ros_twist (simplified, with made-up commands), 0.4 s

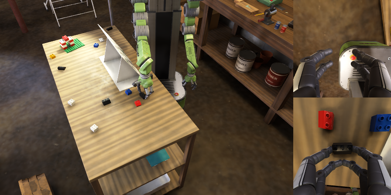R 661 -185 817, 0 0 -100, -83 -56 0, 41, tips 19 -27 147, 18 30 147, -18 5 140, -18 -5 140. L 249 206 442, 0 0 -100, 0 -100 0, 49, tips 18 33 146, 18 -33 146, -18 -33 146, -18 33 146. Base. Camera 1676 -209 1865, -68 2 -73, 5 100 -2

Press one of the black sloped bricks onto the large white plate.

right_twist: {linear: {x: -0.005, y: -0.091, z: 0.100}, angular: {x: 0.00, y: -0.01, z: -0.34}}
right_gripper: {position: 0.026}
right_thumb: {thumb_x: -0.002, thumb_y: 0.004, thumb_z: -0.001}
right_index: {index_x: 0.000, index_y: -0.004, index_z: -0.001}
right_middle: {middle_x: 0.000, middle_y: 0.002, middle_z: 0.007}
right_ring: {ring_x: 0.000, ring_y: -0.004, ring_z: 0.005}
left_twist: {linear: {x: 0.000, y: 0.000, z: 0.000}, angular: {x: 0.00, y: 0.00, z: 0.00}}
left_gripper: {position: 0.050}
left_thumb: {thumb_x: 0.000, thumb_y: 0.000, thumb_z: 0.000}
left_index: {index_x: 0.000, index_y: 0.000, index_z: 0.000}
left_middle: {middle_x: 0.000, middle_y: 0.000, middle_z: 0.000}
left_ring: {ring_x: 0.000, ring_y: 0.000, ring_z: 0.000}
cmd_vel: {linear: {x: 0.000, y: 0.000}, angular: {z: 0.000}}
